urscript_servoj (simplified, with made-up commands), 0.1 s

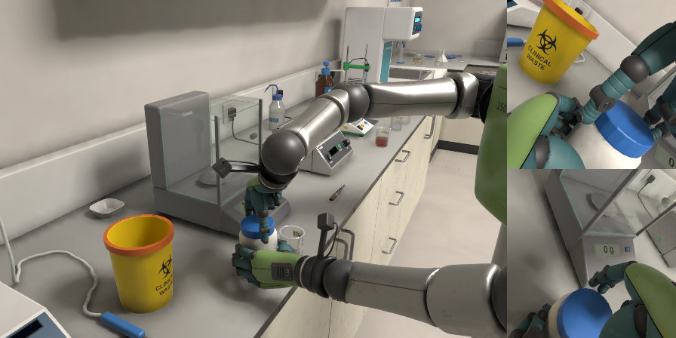R joints 89 -5 -94 58 66 -114 136, 606 6 1020, 1 0 -100, 21 -98 1, 88, tips 13 -3 124, 24 100 125, 7 100 125, -10 42 60, -22 40 55. L joints 78 38 -115 98 -44 -30 -150, 602 9 965, 20 -94 -27, -98 -21 1, 70, tips 19 -5 124, 20 -91 125, 3 -90 125, -13 -88 121, -27 -87 109. Camera 623 745 1448, -1 -92 -38, -100 1 0
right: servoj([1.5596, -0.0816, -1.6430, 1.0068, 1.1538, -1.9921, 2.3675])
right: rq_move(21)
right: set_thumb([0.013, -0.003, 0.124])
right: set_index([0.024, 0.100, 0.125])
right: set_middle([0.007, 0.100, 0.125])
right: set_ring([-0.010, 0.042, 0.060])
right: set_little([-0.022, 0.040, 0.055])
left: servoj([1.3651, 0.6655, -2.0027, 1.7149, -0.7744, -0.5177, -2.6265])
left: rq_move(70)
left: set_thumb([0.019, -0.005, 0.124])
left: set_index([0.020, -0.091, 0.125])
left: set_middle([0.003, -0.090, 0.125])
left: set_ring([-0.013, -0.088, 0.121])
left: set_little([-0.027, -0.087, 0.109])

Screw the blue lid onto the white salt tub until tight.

right: servoj([1.5646, -0.0850, -1.6368, 0.9988, 1.1578, -2.0028, 2.3720])
right: rq_move(33)
right: set_thumb([0.015, -0.003, 0.124])
right: set_index([0.024, 0.096, 0.125])
right: set_middle([0.007, 0.096, 0.126])
right: set_ring([-0.010, 0.040, 0.065])
right: set_little([-0.022, 0.040, 0.056])
left: servoj([1.3658, 0.6657, -2.0034, 1.7156, -0.7724, -0.5179, -2.6270])
left: rq_move(109)
left: set_thumb([0.018, -0.050, 0.114])
left: set_index([0.020, -0.063, 0.123])
left: set_middle([0.004, -0.077, 0.124])
left: set_ring([-0.012, -0.081, 0.122])
